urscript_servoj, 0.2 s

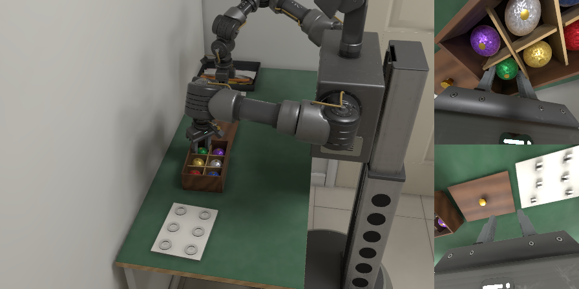R joints 112 36 -119 112 -69 10 -18, 496 -270 153, 0 0 -100, 2 -100 0, 45. L joints 95 -1 -114 85 -61 1 137, 534 -13 55, 11 -9 -99, 65 76 0, 46. Torso joints 701. Base. Camera 140 1292 1120, 19 -77 -61, -98 -22 -4
servoj([1.9523, 0.6266, -2.0735, 1.9480, -1.2070, 0.1830, -0.3082]) # right
rq_move(151) # right
servoj([1.6570, -0.0250, -1.9918, 1.4818, -1.0589, 0.0182, 2.3864]) # left
rq_move(149) # left
set_torso([0.701])
set_base([0.000, 0.000, 0.0000])

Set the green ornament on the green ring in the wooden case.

servoj([1.6566, -0.0257, -1.9920, 1.4803, -1.0589, 0.0188, 2.3856]) # left
rq_move(142) # left
